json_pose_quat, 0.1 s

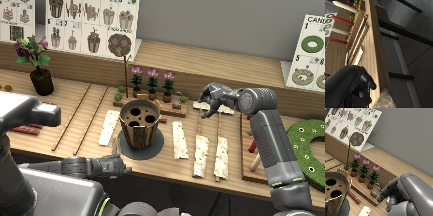R 436 -340 1177, 5 39 -92, 95 28 17, 26, tips 15 18 124, 15 76 125, 6 43 74, -10 40 66, -21 39 60. L 326 -68 871, 49 8 -87, -28 96 -7, 35, tips 15 -12 111, 15 -82 112, 6 -43 74, -10 -40 65, -22 -39 59. Base. Camera -176 -280 1796, 68 8 -73, 17 -98 6
{"right": {"position": [0.436, -0.340, 1.177], "rotation": [0.098, -0.575, -0.793, -0.175], "gripper": 0.026, "thumb": [0.015, 0.018, 0.124], "index": [0.015, 0.076, 0.125], "middle": [0.006, 0.043, 0.074], "ring": [-0.010, 0.040, 0.066], "little": [-0.021, 0.039, 0.060]}, "left": {"position": [0.326, -0.068, 0.871], "rotation": [0.257, -0.145, 0.956, 0.003], "gripper": 0.035, "thumb": [0.015, -0.012, 0.111], "index": [0.015, -0.082, 0.112], "middle": [0.006, -0.043, 0.074], "ring": [-0.010, -0.040, 0.065], "little": [-0.022, -0.039, 0.059]}, "base": [0.000, 0.000, 0.000]}

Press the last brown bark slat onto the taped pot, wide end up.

{"right": {"rotation": [0.099, -0.575, -0.793, -0.175], "thumb": [0.015, 0.019, 0.124], "index": [0.015, 0.075, 0.125], "ring": [-0.010, 0.041, 0.065]}, "left": {"position": [0.336, -0.065, 0.883], "rotation": [0.230, -0.147, 0.962, 0.008], "gripper": 0.030, "thumb": [0.015, -0.015, 0.110], "index": [0.015, -0.079, 0.111], "ring": [-0.010, -0.040, 0.066], "little": [-0.021, -0.039, 0.060]}}
